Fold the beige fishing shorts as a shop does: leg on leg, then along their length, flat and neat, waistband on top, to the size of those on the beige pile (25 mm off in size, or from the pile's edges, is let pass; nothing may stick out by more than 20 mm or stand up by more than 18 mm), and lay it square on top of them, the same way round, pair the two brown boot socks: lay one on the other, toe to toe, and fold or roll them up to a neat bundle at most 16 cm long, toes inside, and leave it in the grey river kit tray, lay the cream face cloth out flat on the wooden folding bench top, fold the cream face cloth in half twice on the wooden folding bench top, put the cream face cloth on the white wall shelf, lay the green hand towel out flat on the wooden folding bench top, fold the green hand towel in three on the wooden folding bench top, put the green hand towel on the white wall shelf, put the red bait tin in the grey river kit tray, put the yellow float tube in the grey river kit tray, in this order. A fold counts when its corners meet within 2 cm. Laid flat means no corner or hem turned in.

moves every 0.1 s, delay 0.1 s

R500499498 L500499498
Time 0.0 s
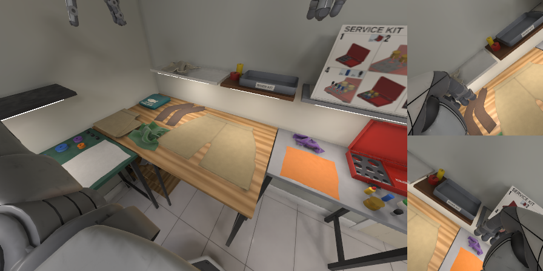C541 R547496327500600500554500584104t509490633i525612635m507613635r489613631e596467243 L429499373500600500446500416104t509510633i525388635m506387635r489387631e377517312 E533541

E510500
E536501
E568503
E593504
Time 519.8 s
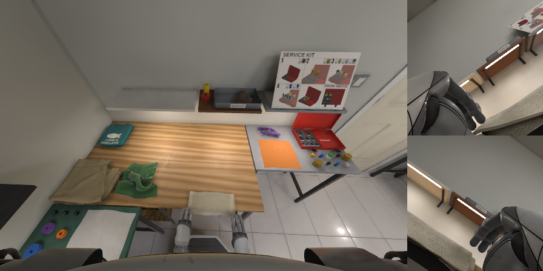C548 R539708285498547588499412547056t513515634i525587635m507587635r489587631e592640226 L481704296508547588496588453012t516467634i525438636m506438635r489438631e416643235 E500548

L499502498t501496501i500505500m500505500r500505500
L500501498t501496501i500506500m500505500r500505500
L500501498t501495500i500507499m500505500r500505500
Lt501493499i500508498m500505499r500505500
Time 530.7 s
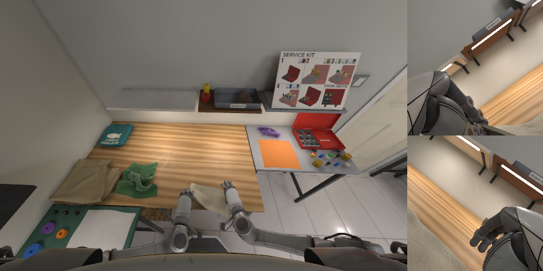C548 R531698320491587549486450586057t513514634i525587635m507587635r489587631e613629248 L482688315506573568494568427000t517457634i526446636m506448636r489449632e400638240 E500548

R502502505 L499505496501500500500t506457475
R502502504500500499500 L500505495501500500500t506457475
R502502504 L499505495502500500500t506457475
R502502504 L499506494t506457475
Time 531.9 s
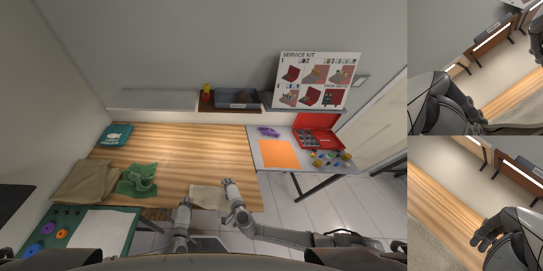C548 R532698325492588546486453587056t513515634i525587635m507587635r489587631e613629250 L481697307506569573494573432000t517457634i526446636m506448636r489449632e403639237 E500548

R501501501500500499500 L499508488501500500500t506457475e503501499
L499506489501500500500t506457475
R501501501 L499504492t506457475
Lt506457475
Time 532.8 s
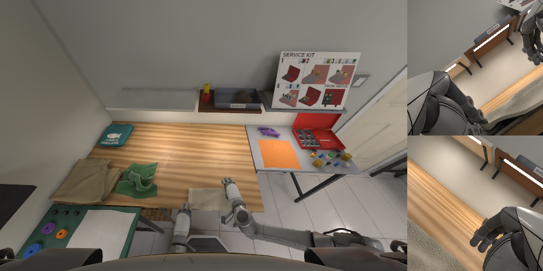C548 R532698325492589546485454587056t513515634i525587635m507587635r489587631e613629251 L481700301506567574494574433000t517457634i526446636m506448636r489448632e404640235 E500548

L500498501502500500500t499501498i499492499m500487499r500480502
L500497501502500500500t498514500i499486499m500485499r500481500
L501497501502500500500t497517501i500483499m500482501r500487499
L501497501502500500500t497515501i499486500
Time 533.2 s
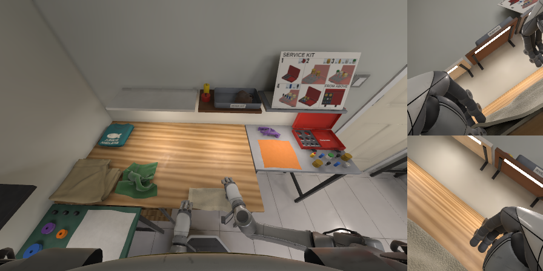C548 R532698325492589546485454587056t513515634i525587635m507587635r489587631e613629251 L481700302506565576494576435012t516463633i525435635m506435634r489430632e405640236 E500548

L501497501502500499500t499505501i499494501m500495501
L501497501502500499500i499500500
L501497501502500500500t500499500i500502500m500501500
Rt500497499 L500497501502500500500t500499500
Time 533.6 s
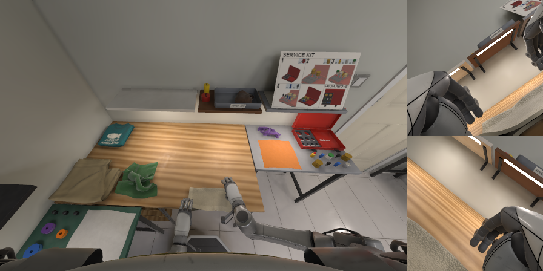C548 R532698325492589546485454587056t513515634i525587635m507587635r489587631e613629251 L481698303507563578495578438029t515472634i525427635m506427635r489427632e405640236 E500548

L500497501
L500498500501500500500
hold
L500498499502500500500
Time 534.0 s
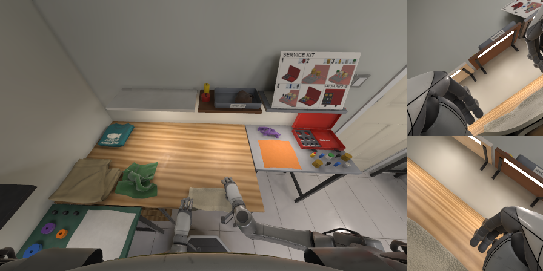C548 R532698325492589546485453587056t513515633i525587635m507587635r489587631e613629251 L481698303507562578495579439028t515472634i525427635m506427635r489427632e405640237 E500548

L500496499
Rt500498501 L500495499502500500500
L500495499503500500500
L500496499503500500500
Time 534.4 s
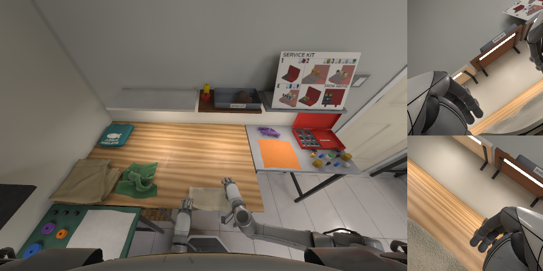C548 R532698325492588546485453587056t513515634i525587635m507587635r489587631e613629251 L481696303507559580495580441028t515472634i525427635m506427635r489427632e405640237 E500548

L500496500502500500500
L500496500502500499500
L500496499502500499500
hold
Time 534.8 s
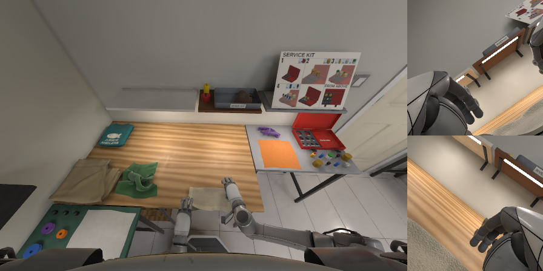C548 R532698325492589546485453587056t513515634i525587635m507587635r489587631e613629251 L481694304507557582496582444028t515472634i525427635m506427635r489427632e405640237 E500548

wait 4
L500499499
hold
Rt499497500
hold
hold
L500500500
L500501502
L500502503
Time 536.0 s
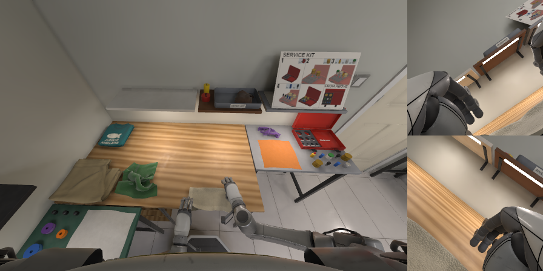C548 R532698325492589546485453587056t513515634i525587635m507587635r489587631e613629251 L481694304507556582496583444028t515472634i525427635m506427635r489427632e405640237 E500548

L500502503
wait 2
L500500499
hold
Lt500498500i500501500m500502500r500503500
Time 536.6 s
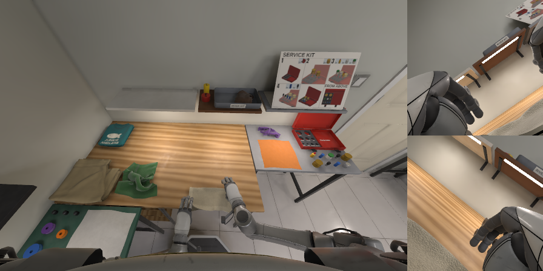C548 R532698325492589546485453587056t513515634i525587635m507587635r489587631e613629251 L481695305507556582496583444028t515472634i525427635m506427635r489427632e406640238 E500548

L500500498t501494500i500504500m500505500r500506500
L500501498m500505500
L500502497t501495500i500504500m500505500r500506500
L500503497t501495500i500504500m500505500r500506500
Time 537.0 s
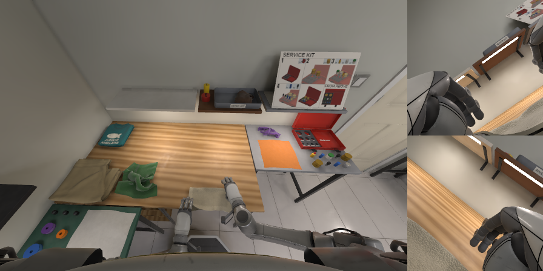C548 R532698325492589546485453587056t513515634i525587635m507587635r489587631e613629251 L482695304507556582496583444019t516467634i525431635m506432635r489433632e406640238 E500548

L500503497t501495500i500504500m500505500r500506500
L500502498t501495500i500504500m500505500r500506500
L499502498t501495500i500504500m500505500r500506500
L499502497t501496500i500504500m500505500r500506500
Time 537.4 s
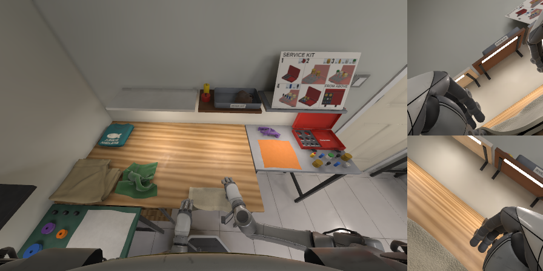C548 R532698325492588546485453587056t513515634i525587635m507587635r489587631e613629251 L482697304507556582496583444008t517461634i525436635m506438636r489440632e407641237 E500548

L500502497t501495500i500505500m500506500r500506499
L500502497t501495500i500505500m500506500r500506499
Lt501494500i500505500m500506500
Lt501492500i500506500m500507499
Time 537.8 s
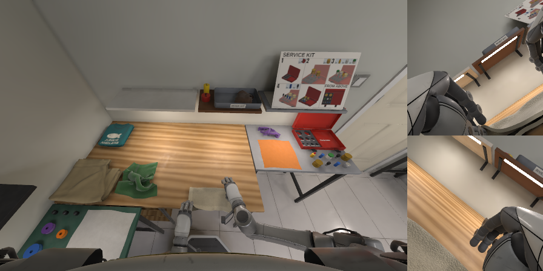C548 R532698325492588546485453587056t513515634i525587635m507587635r489587631e613629251 L481698303507556582496583444001t517459636i525440636m506443637r489448631e407641237 E500548

Lt501496499i499507499
Li499508498
Lt503476492i497511496m499509495
Rt499497501 Lt506459482i496518491m499513492
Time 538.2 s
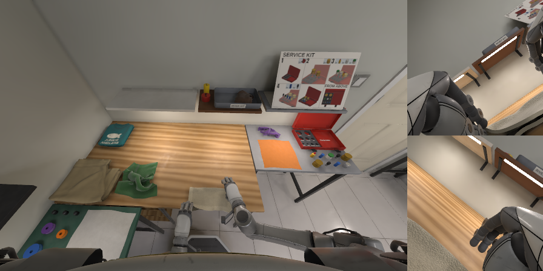C548 R532698325492588546485453587056t513515634i525587635m507587635r489587631e613629251 L481698303507556582496583444000t517460636i525446636m507445637r489449631e408641237 E500548

Lt507449472i494522487m498517489
Lt507452473m497518490
Lt507453473m496516491
Lt506457474m497515491
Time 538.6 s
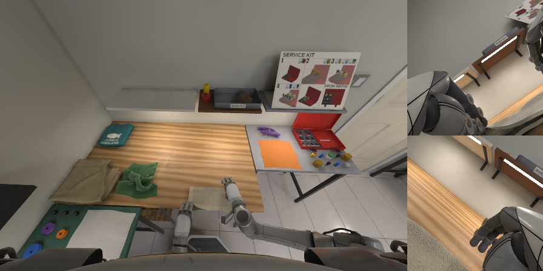C548 R532698325492589546485453587056t513515635i525587635m507587635r489587631e613629251 L481698303507556582496583444000t519449634i526444636m507448636r489449631e408641237 E500548

Lt506459475
Rt499496499 Lt505461476m500503498
Lt505461476
Lt505463478i492526487m500501500r500499501
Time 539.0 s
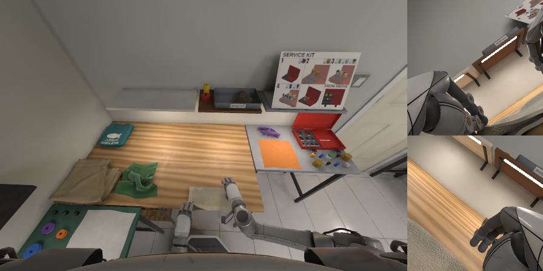C548 R532698325492589546485454587056t513515634i525587635m507587635r489587631e613629251 L481698303507556582496583444000t519446633i527441637m505459629r489449631e408641237 E500548

R501499500 L500499499t501483490i496511495m501490503r500490502
R501496499 L500499499499500501500t496515500i498492498m501471506r500477502
R501494499 L500498498498500501500t495532501i498480499m501462505r500477500
R500493499 L500498498498500500500t495531502i499480500m501469505r500479499
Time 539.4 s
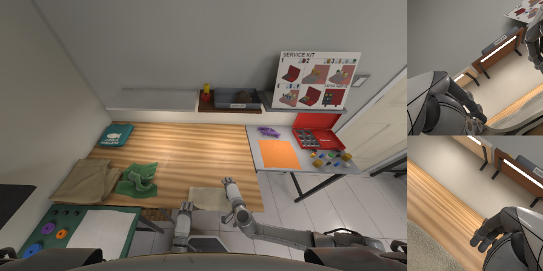C548 R532697325492588546485453587058t512513634i525587635m507587635r489587631e613629250 L481698302507557582495582443000t519450632i526437635m506443633r489433633e407641237 E500548

R499493499 Lt496522501i499485500m500485501r500490498
R499494499t500502500e502498503 L499498499499500500500r500495499
R500495497501501501500t500503500 L499498499498500500500
R500495494 L500498499498500500500r500499500
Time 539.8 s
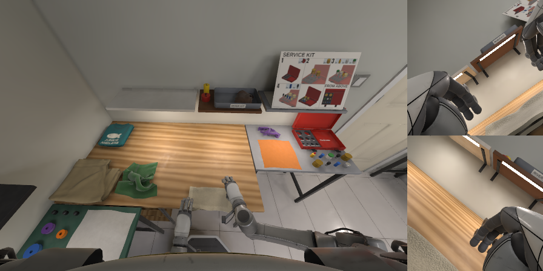C548 R532695325492588546485453587058t512512634i525587635m507587635r489587631e614628251 L481697302507559580495581441043t514479634i525419635m507419636r489419631e406640236 E500548

R499495493502500500500 L500498498498500500500
R499495493t500501500
R499495493502500500500 L499499499499500500500
R500495493 L500498499498500500500
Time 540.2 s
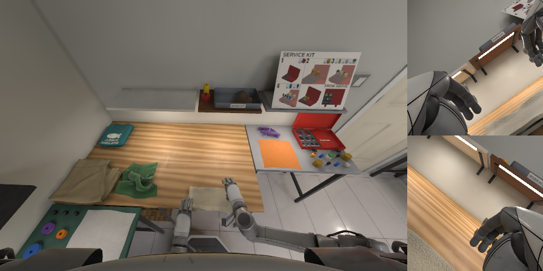C548 R532693323492587548486451586056t513514634i525587635m507587635r489587631e615628249 L481697302507561579495579439044t514480634i525419635m506419636r489418631e405640235 E500548

R500495493502500500500
R499495493 L500498498499500500500
R499495493502500501500 L499498498498500500500
R500495494
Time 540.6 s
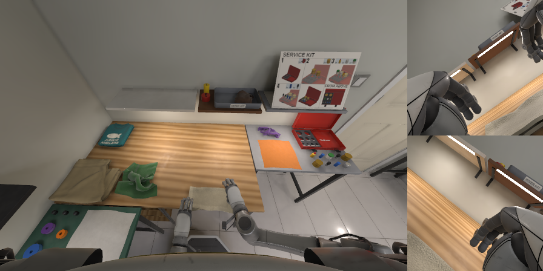C548 R532691320492586550486449585056t513515634i525587635m507587635r489587631e615628247 L481696301507563577495577437044t514480634i525419635m506419636r489418631e404640235 E500548

R500495494502500500500
R499496494
hold
hold
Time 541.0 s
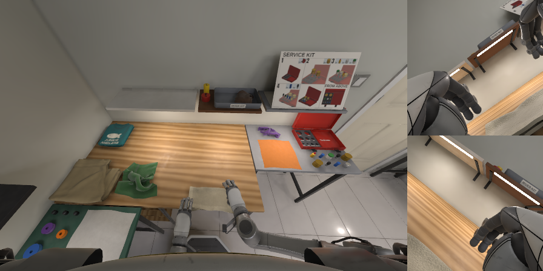C548 R532689318492585552486447584056t513515634i525587635m507587635r489587631e616627245 L481696301507564576495577436044t514480634i525419635m506419636r489418631e403639235 E500548

R500499499
hold
R500499498501500500500 L500500499t500502500i500498500m500498500r500498500
R499500494502500500500 L501502498498500501500t499505500i500495500m500494500r500495500
R499501489503500501500 L501503496497500501500t499509500i500492500m500491500r500491500
R500502487504500501500e500500496 L501504496497500500500t498510500i500490500m500490500r500490500
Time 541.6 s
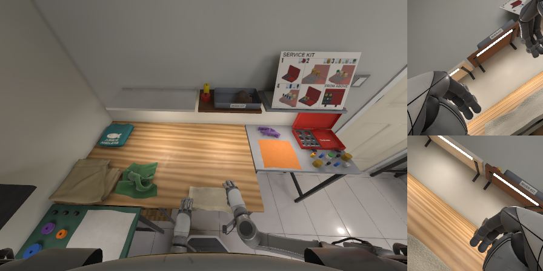C548 R532689317492584553486446583056t513515634i525587635m507587635r489587631e616628244 L481697301506565576495576435048t513481634i525416635m507417636r489416631e404639234 E500548

R500502487504500501500 L501504496497500500500t499509500i500492500m500492500r500492500
R500502488503500500500 L501504496497500500500i500495500r500495500
R499502488503500500500 L501504497497500500500
R499501488504501500500 L501504497497500500500
